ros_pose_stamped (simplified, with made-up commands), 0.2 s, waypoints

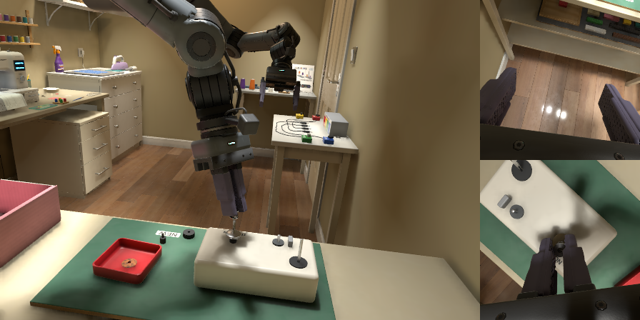R 392 -517 932, 29 -22 -93, -61 -79 0, 14. L 455 4 1034, 1 -69 -72, -100 -5 3, 94. Base. Camera 441 -1014 1190, -9 94 -33, 99 12 7
right_pose: {position: {x: 0.3918, y: -0.5171, z: 0.9316}, orientation: {x: 0.930, y: -0.317, z: 0.175, w: 0.061}}
right_gripper: {position: 0.0136}
left_pose: {position: {x: 0.4549, y: 0.0038, z: 1.0344}, orientation: {x: 0.676, y: -0.635, z: 0.262, w: 0.267}}
left_gripper: {position: 0.0940}
base: {forward: 0.0000, left: 0.0000, turn_left: 0.000}

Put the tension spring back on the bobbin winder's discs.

right_pose: {position: {x: 0.3934, y: -0.5187, z: 0.9281}, orientation: {x: 0.930, y: -0.317, z: 0.176, w: 0.061}}
right_gripper: {position: 0.0112}
left_pose: {position: {x: 0.4548, y: 0.0038, z: 1.0344}, orientation: {x: 0.676, y: -0.635, z: 0.262, w: 0.267}}
base: {forward: -0.0002, left: -0.0005, turn_left: 0.000}
